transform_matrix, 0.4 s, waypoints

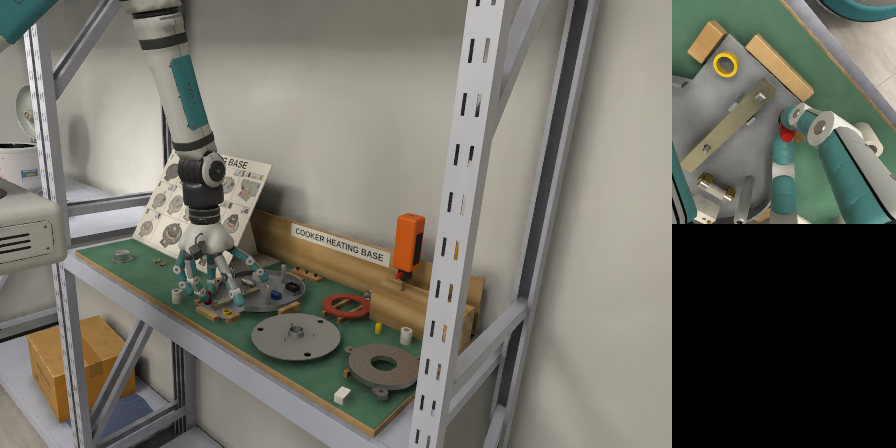R 458 0 49, 1 -4 -100, 18 98 -4, 103, tips 0 -125 122, 11 -5 150, 24 33 147, -7 9 149, -111 -36 130. Base. Camera -56 -703 451, 77 58 -28, 62 -78 6
matrix: -0.984 0.176 0.012 0.458 0.176 0.983 -0.045 0.000 -0.020 -0.042 -0.999 0.049; gripper: 0.103; thumb: 0.000 -0.125 0.122; index: 0.011 -0.005 0.150; middle: 0.024 0.033 0.147; ring: -0.007 0.009 0.149; little: -0.111 -0.036 0.130
base: 0.000 0.000 0.000

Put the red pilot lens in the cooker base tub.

matrix: -0.984 0.177 0.030 0.457 0.175 0.983 -0.061 0.000 -0.040 -0.055 -0.998 0.052; gripper: 0.087; index: 0.004 0.000 0.146; middle: 0.024 0.034 0.147; ring: -0.002 0.004 0.146
